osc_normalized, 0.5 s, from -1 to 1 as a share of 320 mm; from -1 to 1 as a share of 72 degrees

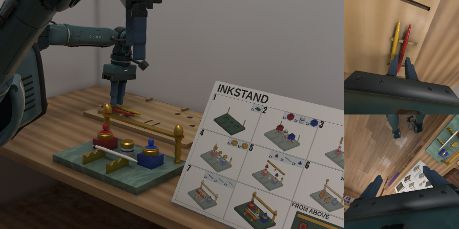R 332 -117 401, 0 0 -100, 0 100 0, 110. L 363 648 59, -11 -8 -99, -75 -65 13, 18. Base. Camera 213 -1132 613, 17 93 -32, 98 -17 3

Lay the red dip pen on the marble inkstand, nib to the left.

[0.000, 0.000, 0.000, 0.000, 0.000, 0.000, -1.00, -0.003, -0.010, -0.052, -0.010, 0.000, 0.000, 0.66, 0.000, 0.000, 0.000]
